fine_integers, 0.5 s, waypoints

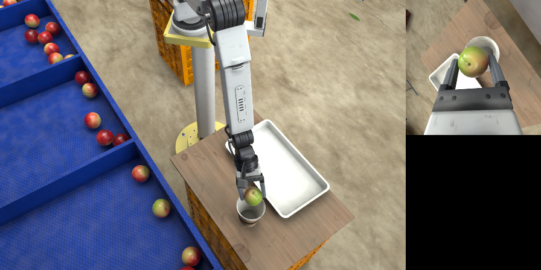R 586 288 162, 52 31 -80, 24 -95 -21, 54. Camera 1019 265 1151, -52 -14 -84, -22 98 -3
58593,28799,16224,-27303,-2439,-8254,5376

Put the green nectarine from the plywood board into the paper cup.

59480,28994,12136,-27294,-2432,-8270,5215
